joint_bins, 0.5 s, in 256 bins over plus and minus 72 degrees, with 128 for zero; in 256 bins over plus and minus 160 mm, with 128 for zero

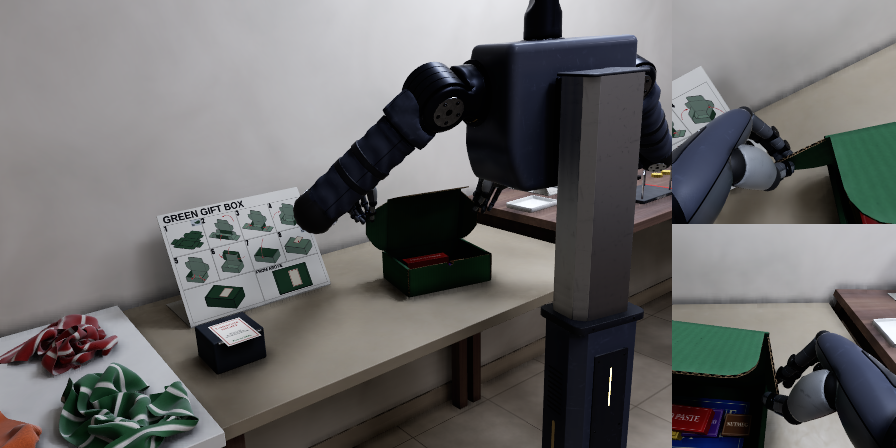R joints 25 48 -55 123 13 -64 93, 477 -132 188, 15 44 -89, 96 -29 1, 14, tips 23 27 125, 21 55 127, 4 58 125, -12 51 121, -27 53 109. L joints 28 42 -44 115 21 -75 70, 524 174 199, 6 -24 -97, -97 -24 0, 0, tips 13 -42 124, 20 -53 125, 5 -56 126, -12 -48 122, -27 -50 109. Torso joints 829. Base. Camera -951 813 658, 90 -33 -28, -36 -93 -7

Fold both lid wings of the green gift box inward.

140 153 122 117 175 173 91 187 129 109 128 127 155 124 128 147 128 128 152 128 128 151 128 128 128 128 128 128 128 128 0 128 128 128 128 128 128 128 128 128 128 128 128 128 128 128 128 128 128 128
